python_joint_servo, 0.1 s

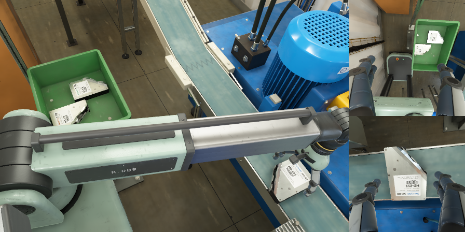R joints 105 85 259 -4 -91 -103, -138 -797 780, -4 11 -99, 100 -4 -4, 115, tips 0 -66 148, 12 67 148, -12 66 148. L joints -29 113 177 0 -113 119, 531 -97 1065, 0 0 -100, 0 -100 0, 126, tips 0 75 145, 12 -74 147, -12 -74 147. Torso joints 569. Camera -241 -299 1523, 49 -29 -82, -45 -89 5
right.servo_j([1.838, 1.490, 0.259, -0.064, -1.588, -1.797])
right.gripper.move(0.115)
right.move_thumb(0.000, -0.066, 0.148)
right.move_index(0.012, 0.067, 0.148)
right.move_middle(-0.012, 0.066, 0.148)
left.servo_j([-0.504, 1.969, 0.177, -0.001, -1.969, 2.075])
left.gripper.move(0.126)
left.move_thumb(0.000, 0.075, 0.145)
left.move_index(0.012, -0.074, 0.147)
left.move_middle(-0.012, -0.074, 0.147)
torso.move(0.569)

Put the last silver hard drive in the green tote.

right.servo_j([1.836, 1.454, 0.269, -0.065, -1.550, -1.792])
right.move_thumb(0.000, -0.068, 0.145)
right.move_index(0.012, 0.067, 0.146)
right.move_middle(-0.012, 0.067, 0.146)
